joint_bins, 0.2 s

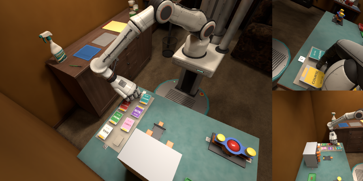R joints 27 56 69 -123 -106 89, 565 -180 24, -25 -2 -97, -7 100 0, 40, tips 21 24 176, 22 109 178, 9 62 106, -14 57 93, -30 55 85. Torso joints 522. Base. Camera 939 200 719, -46 -43 -78, -61 79 -7

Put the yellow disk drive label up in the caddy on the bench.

128 128 128 128 128 128 62 128 130 128 128 126 128 128 128 128 128 128 128 128 128 128 128 128 128 128
